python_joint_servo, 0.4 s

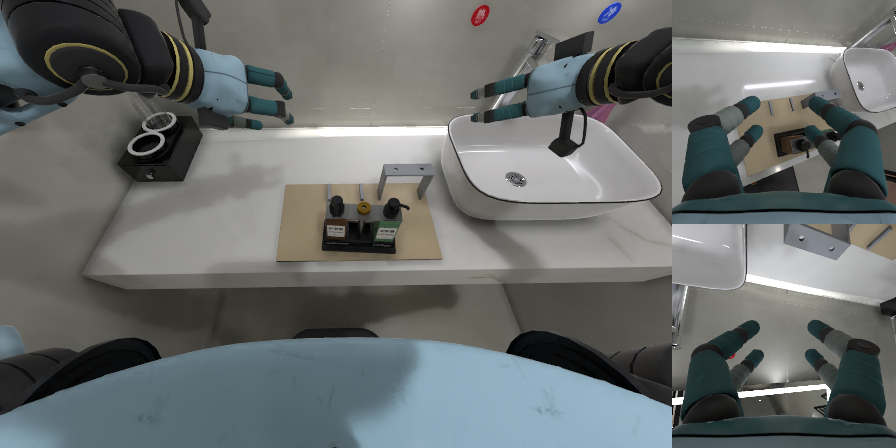R joints 82 89 -60 128 -97 61 115, 499 -286 331, 73 24 -64, -32 95 -1, 49, tips 19 -33 131, 19 32 131, -19 33 131, -19 -32 131. L joints 106 63 -81 130 -97 64 -24, 469 103 339, 59 -43 -68, -26 -90 34, 49, tips 19 33 131, 19 -32 131, -19 -33 131, -19 33 131. Torso joints 630. Camera 119 -1 564, 50 -1 -86, -2 -100 0
right.servo_j([1.432, 1.550, -1.054, 2.239, -1.687, 1.064, 2.011])
right.gripper.move(0.049)
right.move_thumb(0.019, -0.033, 0.131)
right.move_index(0.019, 0.032, 0.131)
right.move_middle(-0.019, 0.033, 0.131)
right.move_ring(-0.019, -0.032, 0.131)
left.servo_j([1.850, 1.096, -1.413, 2.275, -1.685, 1.114, -0.418])
left.gripper.move(0.049)
left.move_thumb(0.019, 0.033, 0.131)
left.move_index(0.019, -0.032, 0.131)
left.move_middle(-0.019, -0.033, 0.131)
left.move_ring(-0.019, 0.033, 0.131)
torso.move(0.630)

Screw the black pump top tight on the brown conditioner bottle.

right.servo_j([1.433, 1.548, -1.054, 2.239, -1.690, 1.066, 2.013])
right.gripper.move(0.050)
left.servo_j([1.761, 1.245, -1.410, 2.223, -1.666, 0.997, -0.339])
left.gripper.move(0.050)
left.move_index(0.019, -0.033, 0.131)
